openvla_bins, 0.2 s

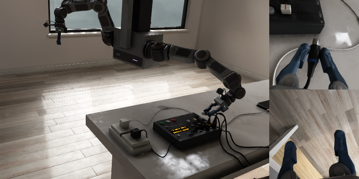R -480 -302 1790, -14 96 26, -28 -29 92, 72. L 369 114 1419, -82 57 0, -26 -36 90, 19. Base. Camera 645, 7 -93 -37

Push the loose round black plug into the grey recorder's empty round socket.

128 128 128 128 128 128 255 124 105 114 120 143 117 0 128 128 128
